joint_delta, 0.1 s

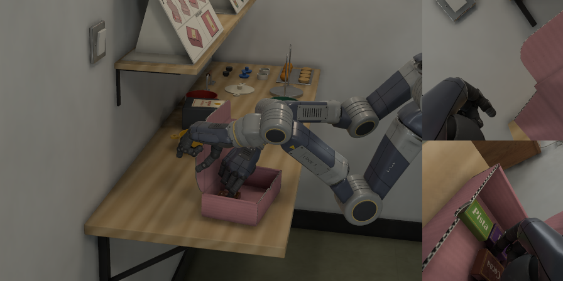R joints -21 53 -36 52 41 -58 -52, 553 203 21, 37 0 -93, -1 100 0, 19, tips 15 24 124, 16 71 125, 7 45 62, -10 43 56, -22 42 51. L joints 17 34 17 98 25 -73 -30, 597 373 175, 50 0 -87, -87 0 -50, 23, tips 15 -20 124, 15 -73 126, 7 -43 74, -10 -40 66, -21 -39 59. Torso joints 511. Base. Camera 37 1744 799, 33 -87 -36, -93 -36 2

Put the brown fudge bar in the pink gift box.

R500500500500500500500503t499497500i501502500m500500500r500499500l500500500 L500500500500500500500501t500500500i500500500m500500500r500500501l500500500 B500500500
